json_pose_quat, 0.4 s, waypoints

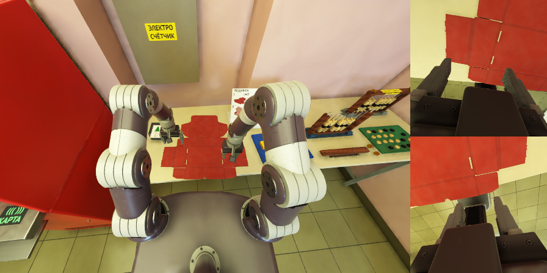R 360 -132 188, -1 0 -100, 0 -100 0, 53. L 463 187 174, -1 0 -100, 0 -100 0, 94. Base. Head 0 54. Camera 13 0 851, 58 0 -81, 0 -100 0
{"right": {"position": [0.360, -0.132, 0.188], "rotation": [0.001, -1.000, 0.000, 0.004], "gripper": 0.053}, "left": {"position": [0.463, 0.187, 0.174], "rotation": [0.001, 1.000, 0.000, -0.003], "gripper": 0.094}, "base": [0.000, 0.000, 0.000], "head": [0.001, 0.949]}

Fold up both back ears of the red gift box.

{"right": {"position": [0.442, -0.167, 0.147], "rotation": [0.001, -1.000, 0.000, 0.000], "gripper": 0.000}, "left": {"position": [0.532, 0.210, 0.117], "rotation": [0.001, 1.000, 0.000, -0.002], "gripper": 0.014}}
